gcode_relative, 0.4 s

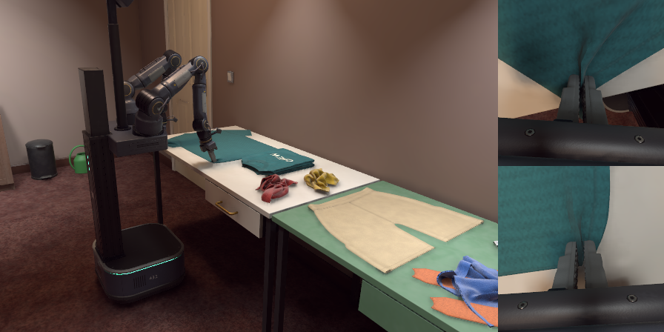R 394 -242 796, 35 0 -94, 0 -100 0, 7. L 285 238 794, 0 0 -100, -33 -94 0, 4. Base. Camera -594 -2051 1491, 53 78 -33, 83 -56 2

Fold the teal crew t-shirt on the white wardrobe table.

T1 G91 G1 X0.8 Y0.1 Z1.4 A-0.1 B0.2 C0.0 S7.9
T2 G91 G1 X0.7 Y0.0 Z2.0 A0.0 B0.0 C0.0 S1.0
